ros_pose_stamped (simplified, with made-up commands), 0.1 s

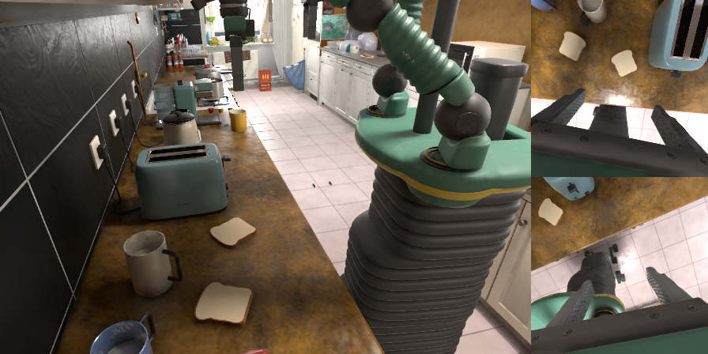R 311 -327 553, 1 3 -100, -1 -100 -3, 88. L 555 38 481, 0 0 -100, 2 -100 0, 110. Base. Camera 542 876 646, -5 -88 -46, -100 7 -2
right_pose: {position: {x: 0.3114, y: -0.3274, z: 0.5527}, orientation: {x: -1.000, y: 0.007, z: -0.006, w: 0.013}}
right_gripper: {position: 0.0875}
left_pose: {position: {x: 0.5546, y: 0.0383, z: 0.4807}, orientation: {x: 1.000, y: 0.010, z: -0.001, w: 0.000}}
left_gripper: {position: 0.1100}
base: {forward: 0.0000, left: 0.0000, turn_left: 0.000}

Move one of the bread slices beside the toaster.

right_pose: {position: {x: 0.3120, y: -0.3247, z: 0.5191}, orientation: {x: -0.998, y: 0.024, z: -0.024, w: 0.052}}
right_gripper: {position: 0.0475}
left_pose: {position: {x: 0.5471, y: 0.0413, z: 0.4443}, orientation: {x: 0.999, y: 0.040, z: 0.004, w: 0.007}}
base: {forward: 0.0000, left: -0.0001, turn_left: 0.000}
